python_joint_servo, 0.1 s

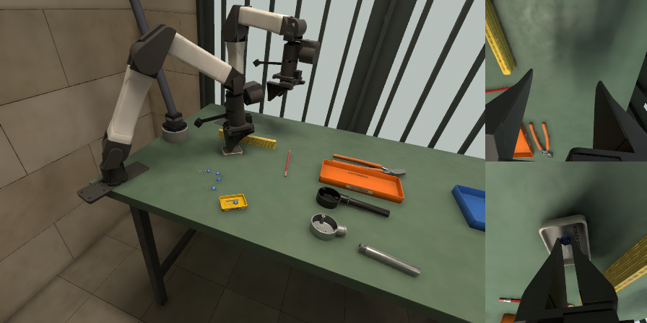R joints 62 27 93 51 92 12, 236 35 823, 11 12 -99, -76 65 0, 13. L joints 2 -4 99 84 90 -1, 270 291 960, 0 0 -100, 5 100 0, 75. Camera 678 -583 1272, -44 71 -55, 83 55 6
right.servo_j([1.078, 0.469, 1.619, 0.894, 1.607, 0.215])
right.gripper.move(0.013)
left.servo_j([0.042, -0.063, 1.731, 1.469, 1.569, -0.009])
left.gripper.move(0.075)

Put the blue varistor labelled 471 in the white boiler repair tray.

right.servo_j([1.078, 0.476, 1.636, 0.876, 1.607, 0.215])
right.gripper.move(0.011)
